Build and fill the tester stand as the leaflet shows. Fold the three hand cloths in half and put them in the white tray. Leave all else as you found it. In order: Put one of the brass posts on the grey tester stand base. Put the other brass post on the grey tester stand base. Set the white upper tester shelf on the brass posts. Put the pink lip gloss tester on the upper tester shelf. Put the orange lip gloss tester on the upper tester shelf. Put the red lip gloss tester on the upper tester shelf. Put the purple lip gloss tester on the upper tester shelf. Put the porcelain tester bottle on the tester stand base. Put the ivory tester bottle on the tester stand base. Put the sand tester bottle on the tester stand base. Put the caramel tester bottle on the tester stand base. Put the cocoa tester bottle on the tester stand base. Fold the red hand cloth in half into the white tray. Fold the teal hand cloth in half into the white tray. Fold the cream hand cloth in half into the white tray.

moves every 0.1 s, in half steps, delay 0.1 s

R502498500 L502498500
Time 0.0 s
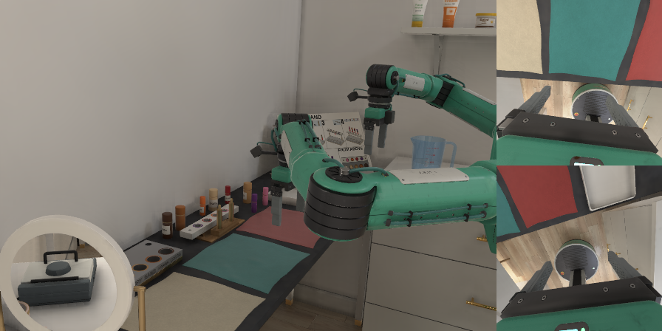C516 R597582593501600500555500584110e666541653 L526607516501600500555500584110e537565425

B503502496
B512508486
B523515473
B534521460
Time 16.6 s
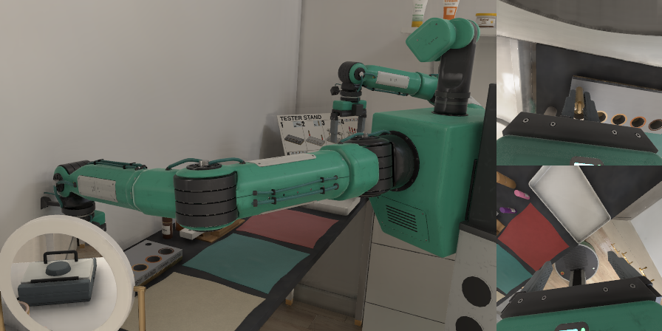C516 R583582628501600499582500557110e670541658 L410632486500600501545499589015e484566431

hold
L502496498500500500521
hold
L502496500
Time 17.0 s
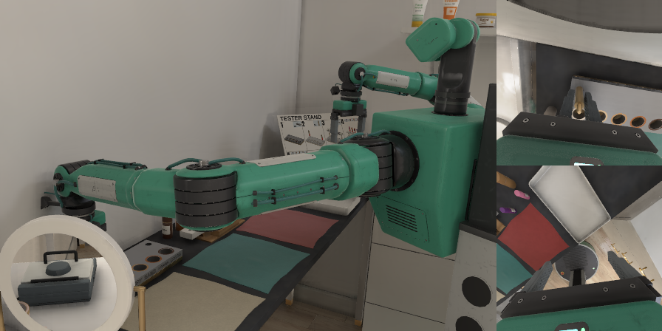C516 R583582628501600499582500557110e670541658 L410632486500600501545499589036e484566431

hold
hold
hold
L502484498
L502468498
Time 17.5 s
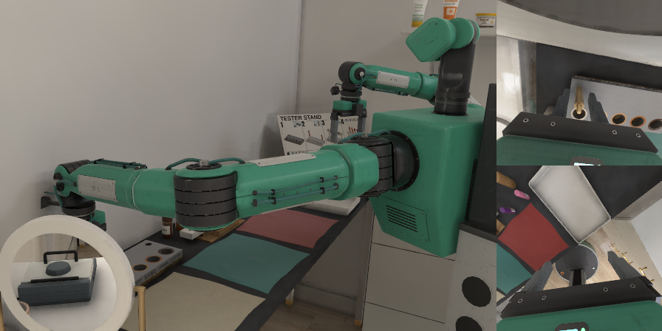C516 R583582628501600499582500557110e670541658 L410631486500600501545499589036e484565431

L502446498
L504432501500500502500
L510428512
L523436526
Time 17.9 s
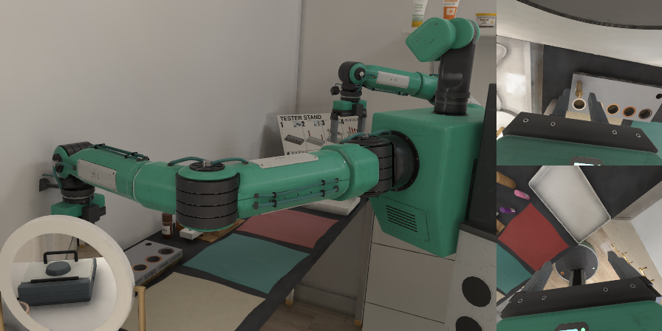C516 R583582628501600499582500557110e670541658 L411616488500600501545499589036e485565430

L541460551
L557486569
L565498580
L567498583500500500500
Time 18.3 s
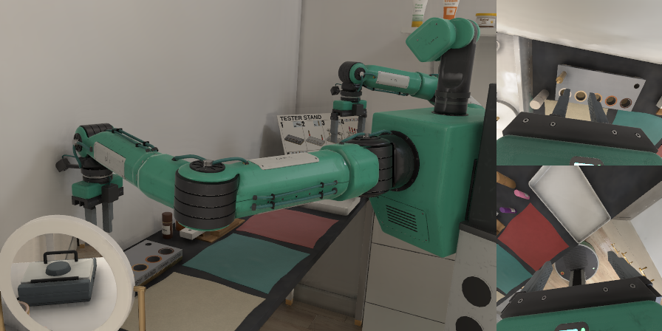C516 R583582628501600499582500557110e670541658 L421613501500600500545500589036e483565431

L565498580
L567500581
L567500583
L567500583
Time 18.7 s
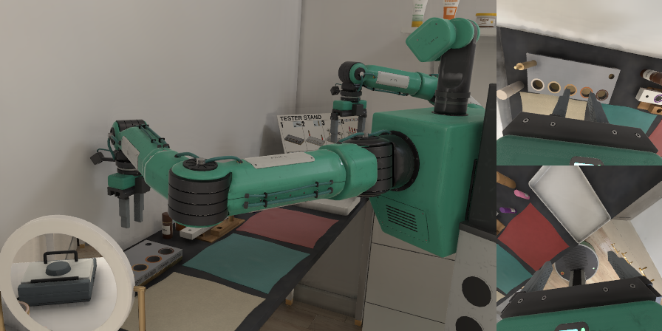C516 R583582628501600499582500557110e670541658 L434614518499600500545500589036e480566437

L567498583
Re498500500 L565498580e473502549
L565498580e472500554
L565498580e473500559
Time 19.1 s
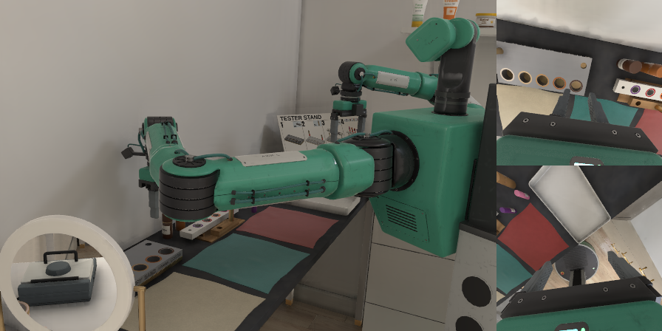C516 R583582628501600499582500557110e670541658 L448614536499600500545501589036e474567447

L567500581e472504565
L565500582e471504571
L567500583e473502575
L565498580
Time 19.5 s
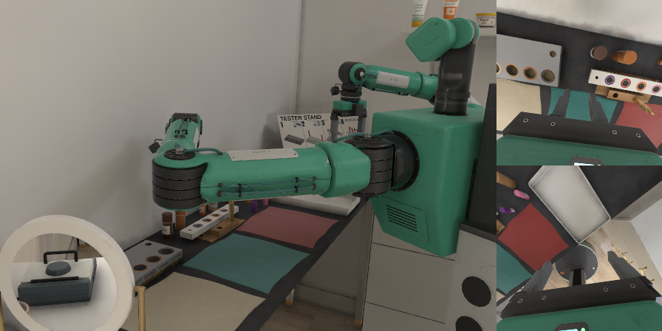C516 R583582628501600499582500557110e670541658 L462614554499600499545501589036e468567462

L567498581
L567500581502500498500
L565498580
L563498578
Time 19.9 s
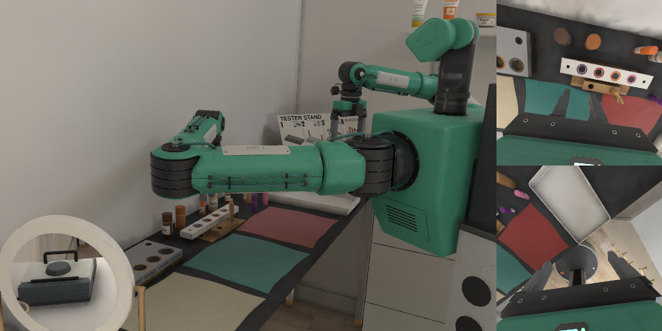C516 R583582628501600499582500557110e670541658 L475614572500600500545500589036e465568480

L556502571e495496586
L550506562
L539508548
L531514537
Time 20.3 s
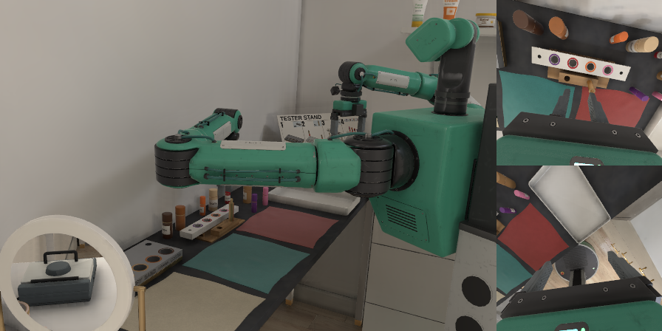C516 R583582629501600499582500557110e670541658 L486616587500600500545500589036e464568496

L520512527
L514508518
L507504507
hold
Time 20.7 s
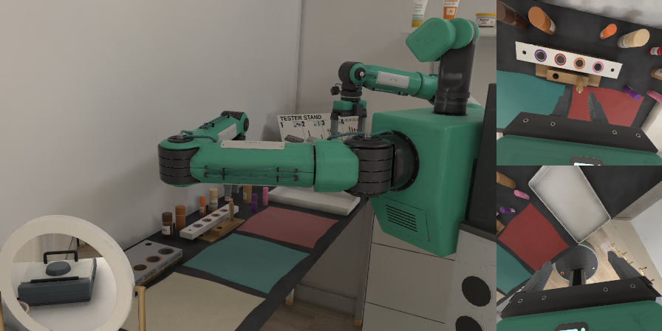C516 R583582629501600499582500557110e670541658 L488618590500600500545500589036e465569501

hold
hold
L502508500
L502520500
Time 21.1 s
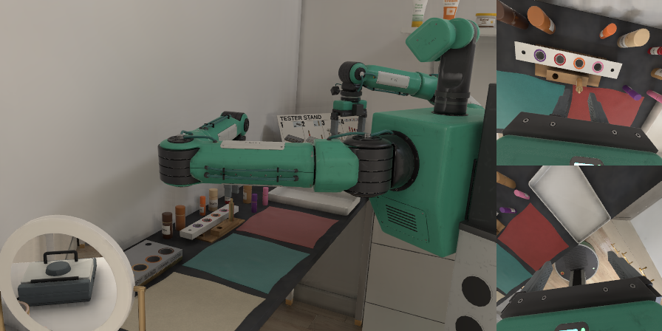C516 R583582628501600499582500557110e670541658 L488620590500600500545500589036e465570500

L502536498
L502546498
L502544498
L502538498
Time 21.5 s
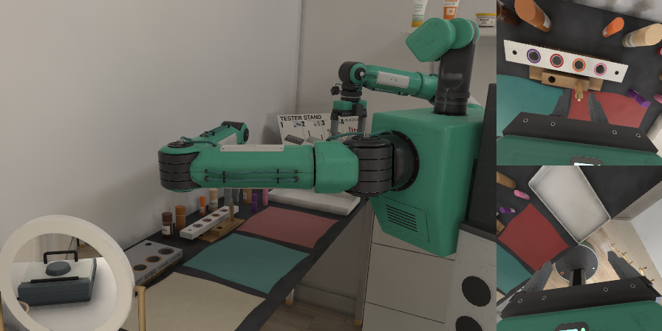C516 R583582628501600499582500557110e670541658 L488628590500600500545500589036e465573500

L500526500
L502518500
hold
hold
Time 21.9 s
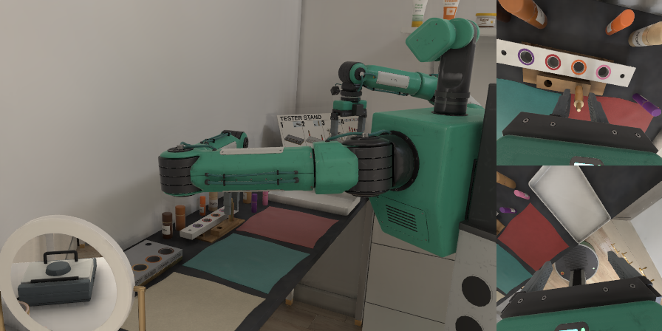C516 R583582628501600499582500557110e670541658 L488633590500600500545500589036e465575500

hold
L500498498502500498464
hold
L502498498500500500500
hold
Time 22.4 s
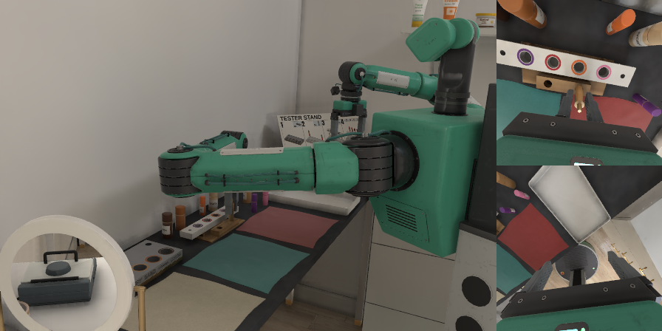C516 R583582628501600499582500557110e670541658 L488633590500600501545499589015e465575500

L502498500
hold
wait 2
L502486498
L502472498
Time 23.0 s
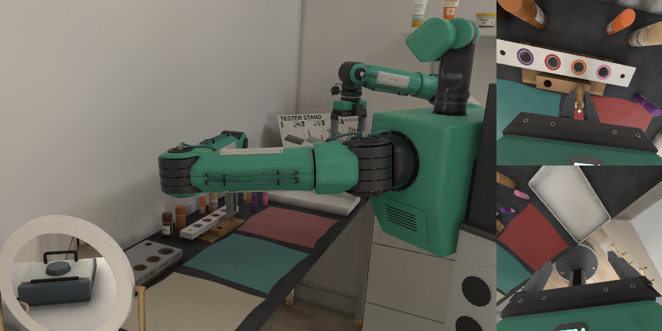C516 R583582628501600499582500557110e670541658 L488633590500600500545500589015e465575500

L500456498e499476506
L500448498
L497446495
L490452488
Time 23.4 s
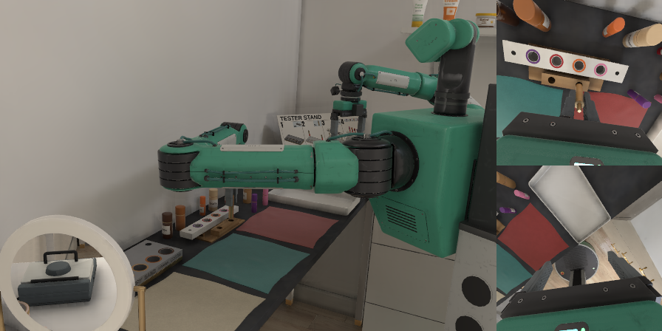C516 R583582628501600499582500557110e670541658 L488622590500600500545499589015e465571499

L472466470500500502500
L453484451
L438494438
L433498434
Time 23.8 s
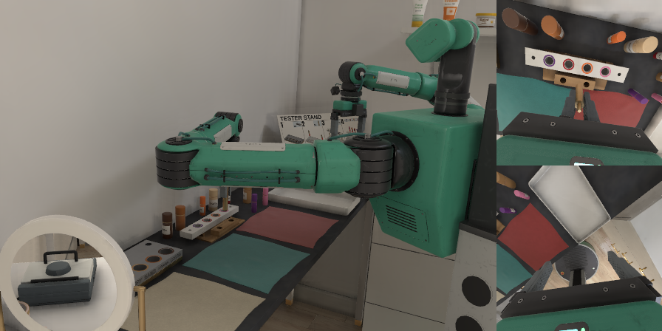C516 R583582628501600499582500557110e670541658 L479618581500600501545500589015e464569489

L431500431
L431500431e508496434
L431498431498500502500e509494439
L433498432e510494443
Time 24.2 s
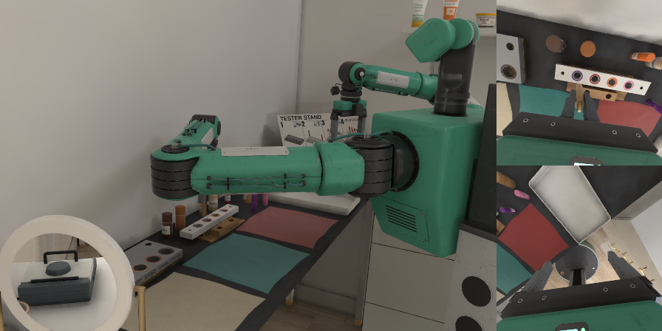C516 R583582628501600499582500557110e670541658 L465618568500600501545500589015e466568473

L433500432e512498443
L431498431e512494447
L435498434
L438498438
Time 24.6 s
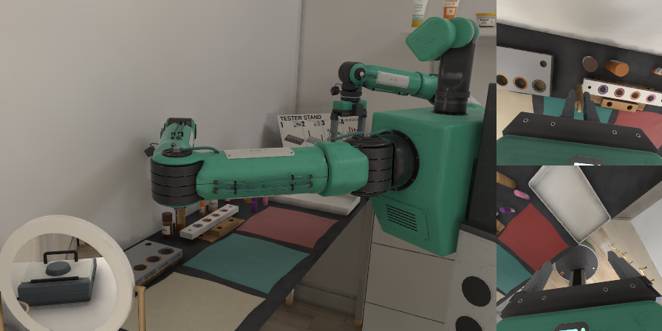C516 R583582628501600499582500557110e670541658 L448618551500600500545500589015e469568460

L446506444
L454514453
L467518463
L478520472
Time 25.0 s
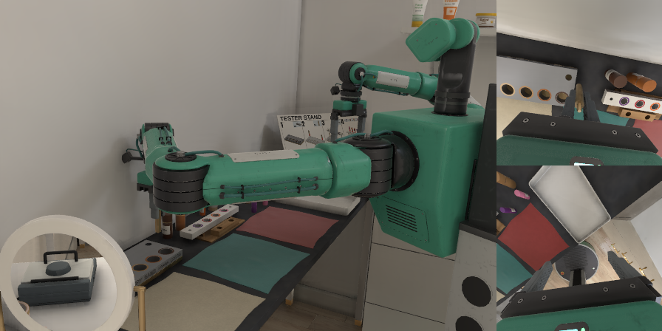C516 R583582628501600499582500557110e670541658 L439621541500600500545500589015e471568453

L485518480
L490512488
L497504493
hold
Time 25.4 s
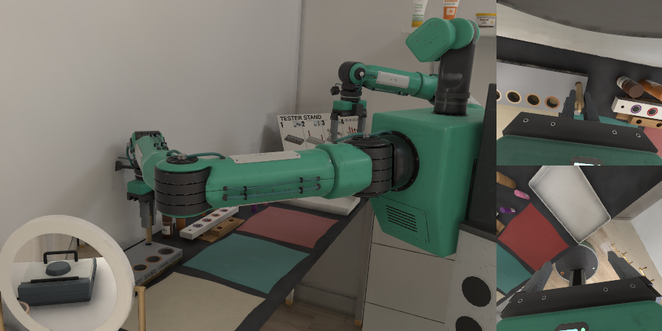C516 R583582628501600499582500557110e670541658 L435625538500600500545500589015e472568452

hold
hold
L504498501
L504500503
L504502503
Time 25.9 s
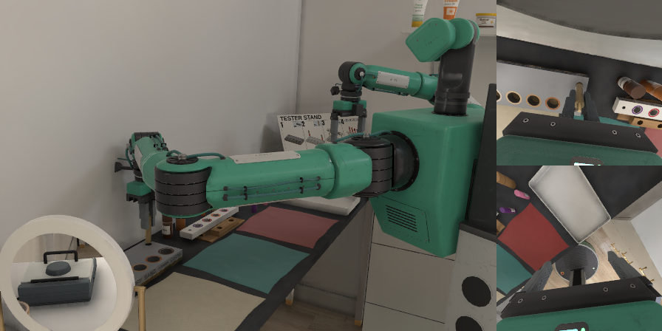C516 R583582628501600499582500557110e670541658 L435625538500600500545500589015e472568452

L502504500
L502504498
L502506498
L504508501
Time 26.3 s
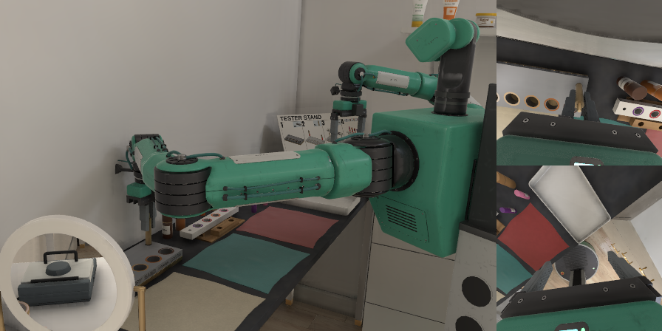C516 R583582628501600499582500557110e670541658 L435627538500600500545500589015e472569452

L502508500
L502508498
L502508498
hold
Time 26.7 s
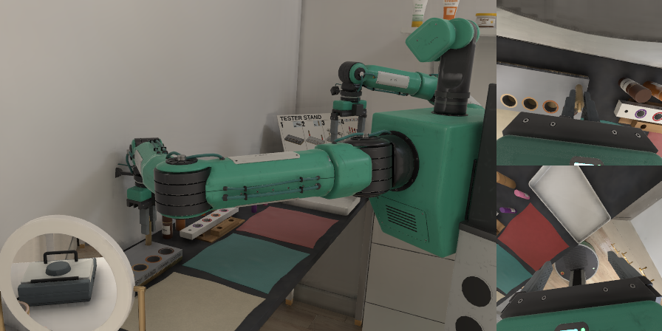C516 R583582628501600499582500557110e670541658 L435630538500600500545500589015e472569452

hold
hold
L504500501
L504504501
L502506500
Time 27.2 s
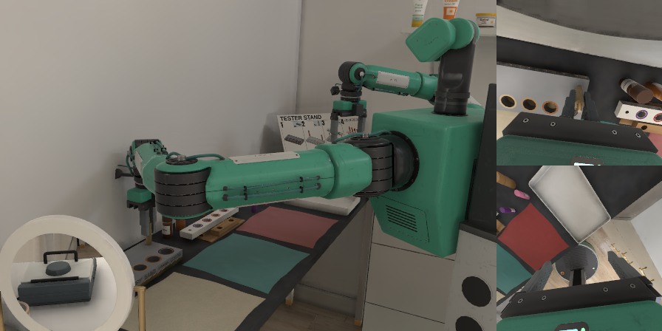C516 R583582628501600499582500557110e670541658 L435630538499600500545500589015e472569452

L502506500
L502508500
L502510498
hold
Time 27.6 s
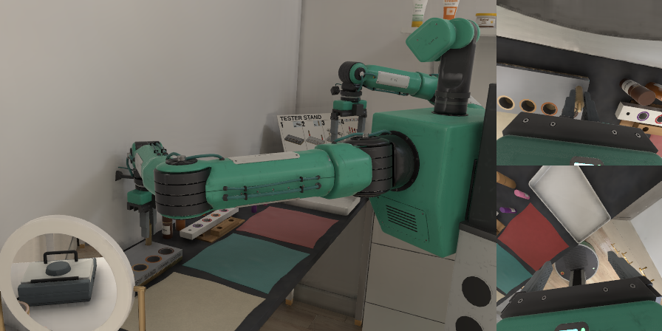C516 R583582628501600499582500557110e670541658 L435631538499600500545500589015e472569452

hold
L502512498
L502514498
L502516498
hold
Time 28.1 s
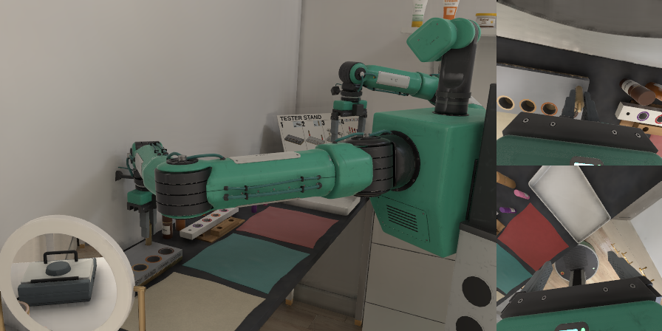C516 R584582628500600499582500557110e670541658 L435631538499600500545500589015e472569452

L502512498
L502506498
L502502498
L502498498
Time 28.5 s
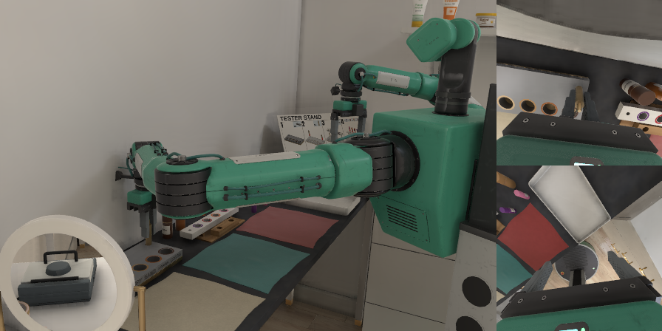C516 R583582628501600499582500557110e670541658 L435631538500600500545500589015e472569452

L504494499
hold
L502492500
L502494500
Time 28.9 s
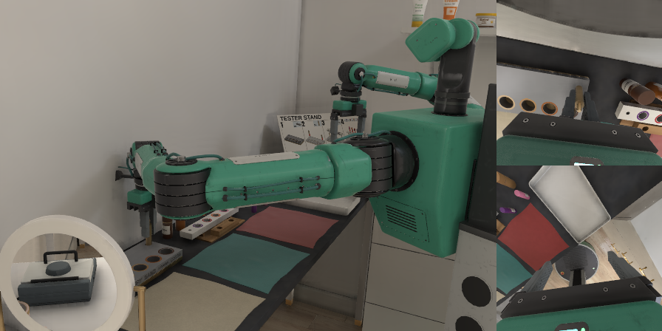C516 R583582628501600499582500557110e670541658 L435630538499600500545500589015e472569452

hold
hold
L502500498
L502502498
hold
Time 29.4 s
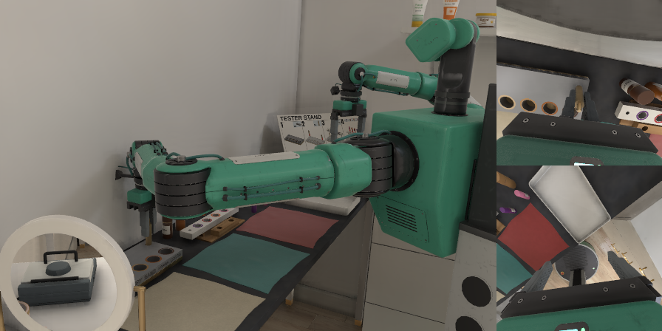C516 R583582628501600499582500557110e670541658 L435631538500600500545500589015e472569452

L502500500
L502500500
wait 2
L502500500500500500536
hold
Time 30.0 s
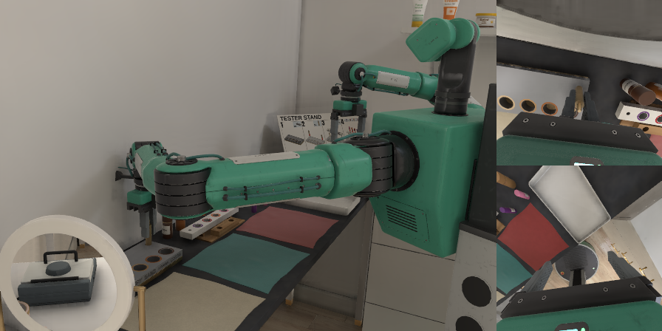C516 R583582628501600499582500557110e670541658 L435631538500600500545500589016e472569452

hold
hold
hold
hold
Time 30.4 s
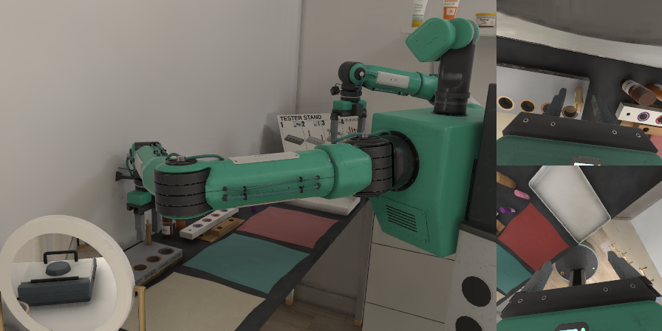C516 R583582628501600499582500557110e670541658 L435631538500600500545500589051e472569452

L502484498
L502468498
L502448500
L504436501500502500500
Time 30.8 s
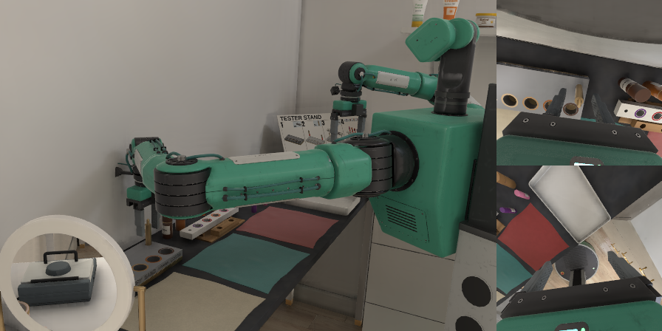C516 R583582628501600499582500557110e670541658 L435624538500600500545500589051e472569452

L509432507500508500500
L514442514500514500500
L523466526500524500500
L530488533500534500500
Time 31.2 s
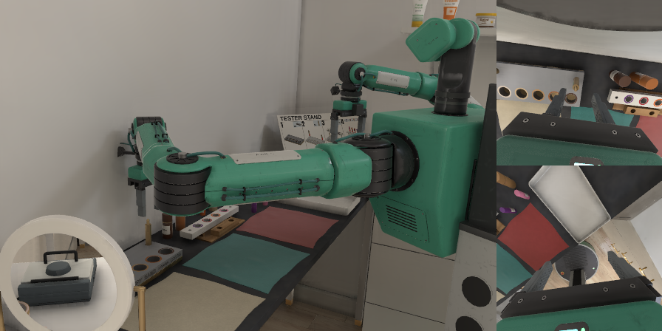C516 R583582628501600499582500557110e670541658 L438614541500600501554500584051e471568454

L531498535498536500500e488496527
L531500535500536500500e488494529
L531500535500536500500
L531502535500536500500
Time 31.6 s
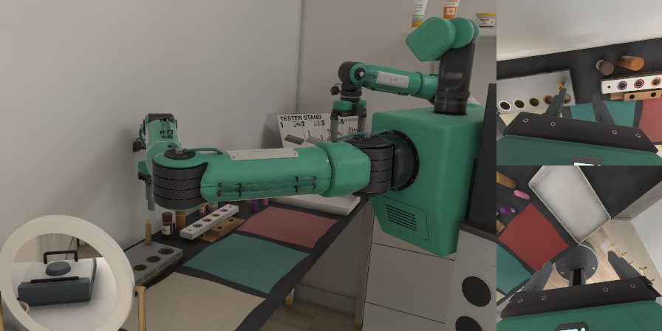C516 R583582628501600499582500557110e670541658 L445615550500600500577500563051e469567459

L531502535500536500500
L531500535500536500500
L531500535500536500500
L531500535500536500500
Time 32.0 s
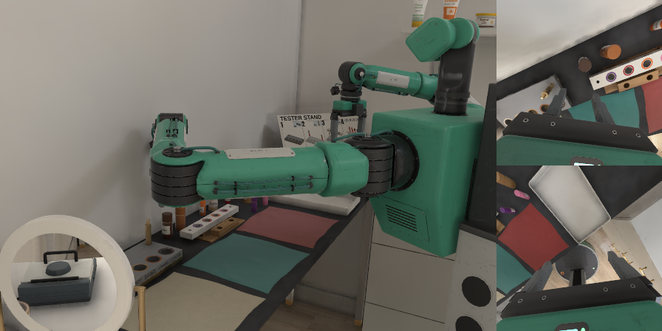C516 R583582628501600499582500557110e670541658 L451615557500600500592500540051e467568465

L533500535500536500500
L533500535500538500500
L531500535500536500500
L529500535500536500500
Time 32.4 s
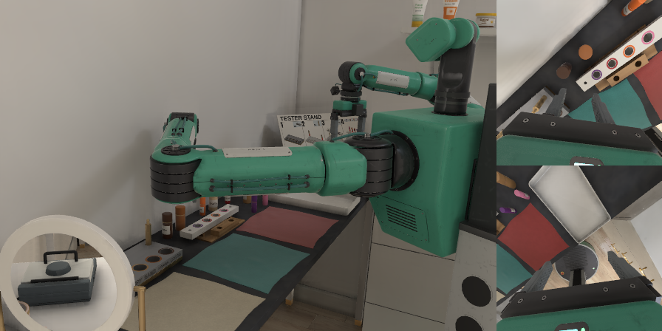C516 R583582628501600499582500557110e670541658 L457616564500600500599500517051e466568472

L531500535500536500500
Re498500500 L533500535500536500500e494496538
L531500535502536500500
L531500535502536500500
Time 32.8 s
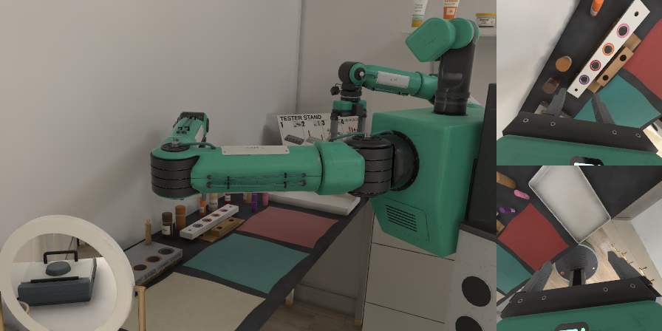C516 R583582628501600499582500557110e670541657 L463616572500600500599500490051e465568479

L531500535500536500500
L531502535500536500500
L531506537500536500500
L529512535500532500500
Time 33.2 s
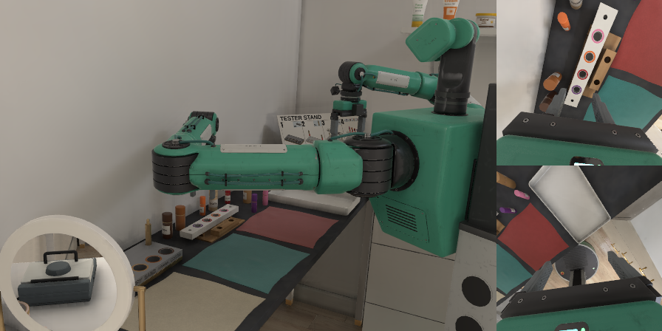C516 R583582628501600499582500557110e670541657 L470618581500600500592500461051e464569487

L524532532500522500500
L518552527500512500500
L513554520
L508544515e501514518
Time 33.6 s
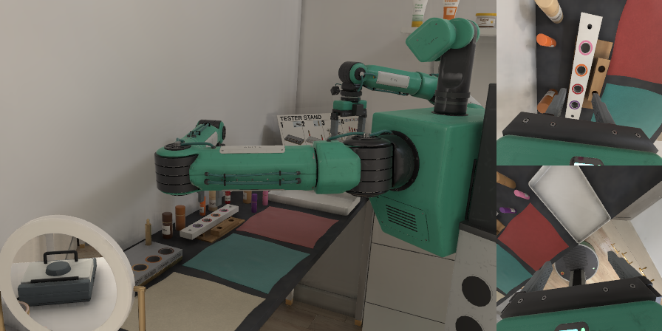C516 R583582629501600499582500557110e670541657 L473628586500600499588499453051e464573494

L505530509e501506510
L505520505
L504508503
hold
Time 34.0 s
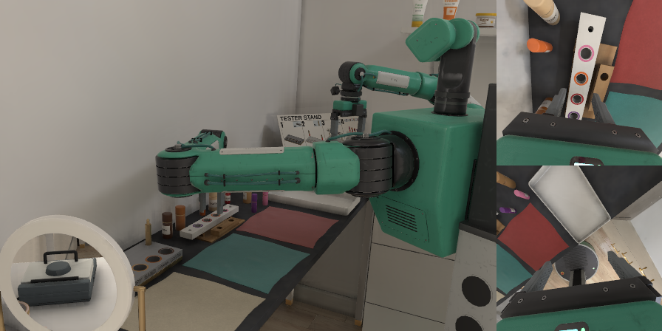C516 R583582628501600499582500557110e670541657 L473632588500600499588500453051e464574495

L502498500
hold
L502500500502500500497
L502510500
L502520502
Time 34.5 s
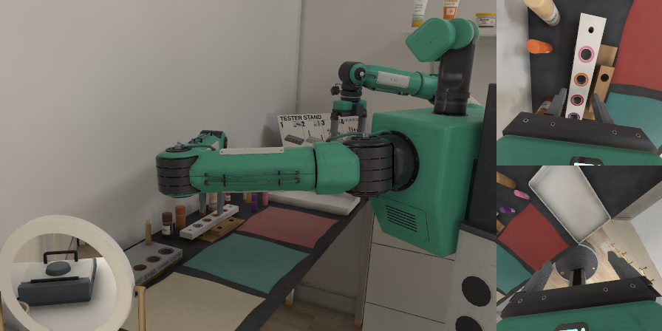C516 R583582628501600499582500557110e670541657 L473633588500600500589500453048e464574495

L502524502
L502524500
L502522498
L502516500
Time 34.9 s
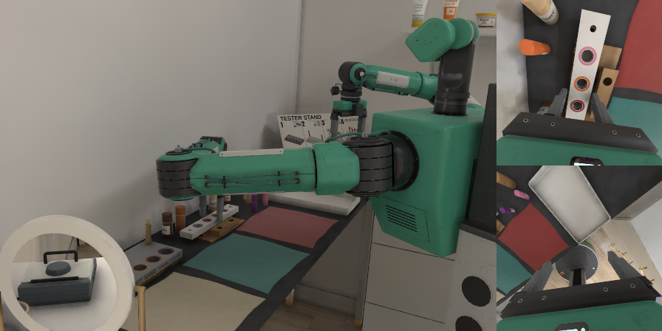C516 R583582629501600499582500557110e670541657 L473638588500600500588500453048e465577496

L500508500
hold
hold
L502498498
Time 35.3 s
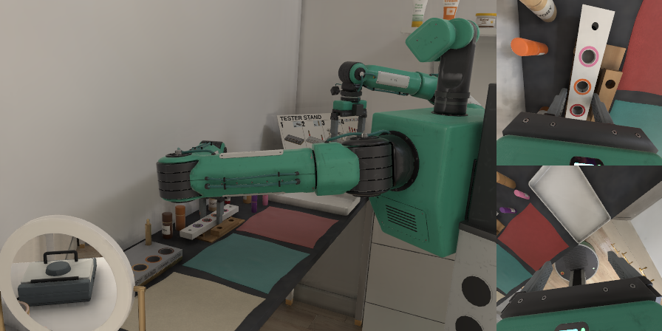C516 R583582628501600499582500557110e670541657 L473640588500600500589500453048e465577496

L502498498500500500460
L502498498500500500460
L502498498500500500460
L502498500500500500490
L502498500500500500490
L502498498500500500490
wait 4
L502488500
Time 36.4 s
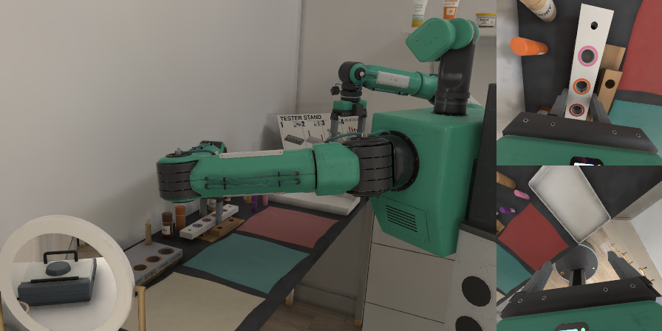C516 R583582628501600499582500557110e670541657 L473640588500600500588500453041e465577496

L502474500
L502460500
L500450498
L502450498500498502500
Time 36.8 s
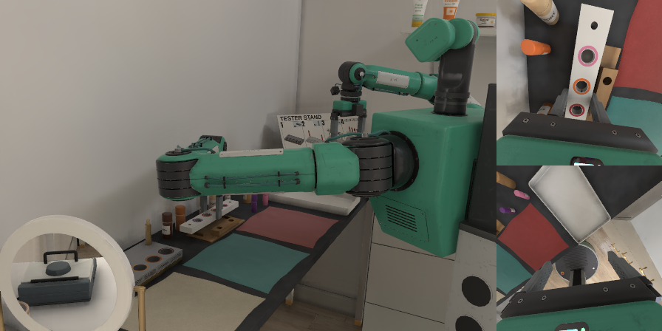C516 R583582628501600499582500557110e670541657 L473632588500600500589500454041e465575495

L502458500
L502468500500500500500
L502478500
L502488498
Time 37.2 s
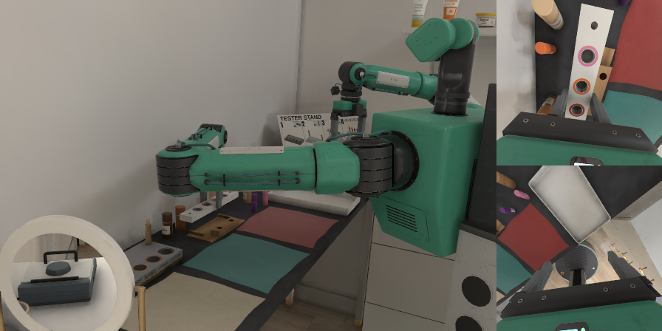C516 R583582628501600499582500557110e670541657 L473627588500600500589500454041e464573496

Le500494502
hold
hold
L504482486500492500500
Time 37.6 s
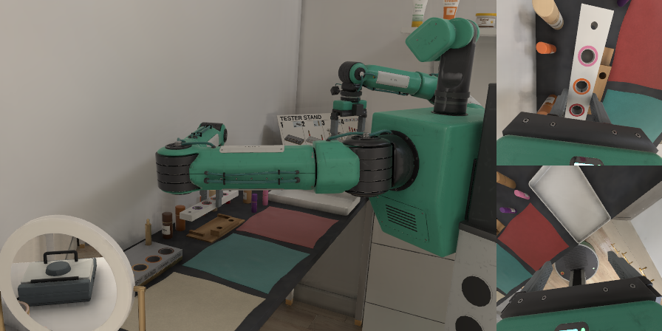C516 R583582628501600499582500557110e670541658 L473626588500600500589500455041e464572495

L505464468500484500500
L506446448500474500500
L506438434500466500500
L503446436500462500500
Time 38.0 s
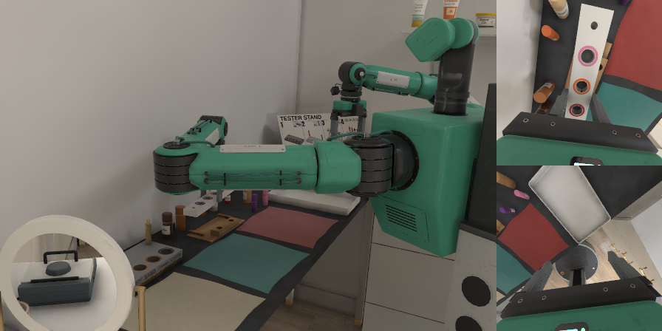C516 R583582628501600499582500557110e670541658 L474617578500600501596500471041e464569486

L500462443498460500500
L499478451498460500500
L496488457500462500500
L496492457500462500500
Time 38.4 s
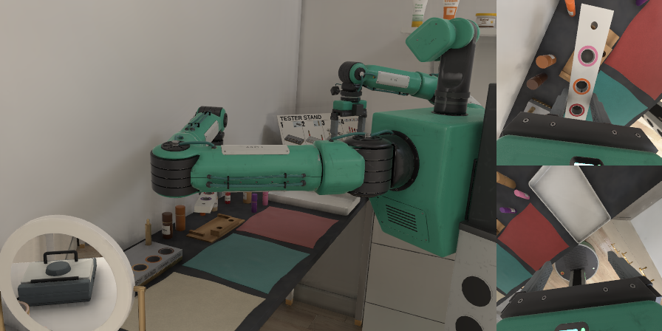C516 R583582629501600499582500557110e670541658 L473612568500600500600500500041e465568475

L496492457500462500500e506492462
L496492457498462500500
L496492457498460500500
L498492457500460500500
